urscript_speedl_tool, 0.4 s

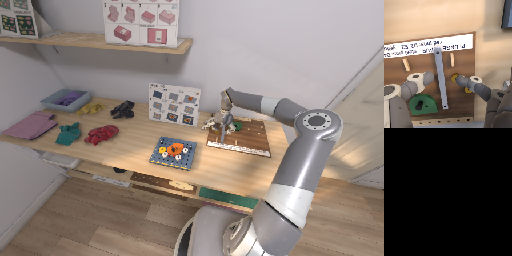R 201 668 602, 0 100 -1, -92 0 38, 42, tips 0 -40 166, 30 124 157, 0 25 160, -30 124 157. Base. Camera 758, 0 72 69, 100 0 0

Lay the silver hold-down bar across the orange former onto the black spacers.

speedl(in_tool([-0.047, -0.044, 0.036, -0.03, -0.03, -0.31]), a=5)
rq_move(207)
set_thumb([0.000, 0.027, -0.004])
set_index([0.000, 0.000, 0.000])
set_middle([0.000, 0.000, 0.000])
set_ring([0.000, 0.000, 0.000])
set_base([0.000, 0.000, 0.000])
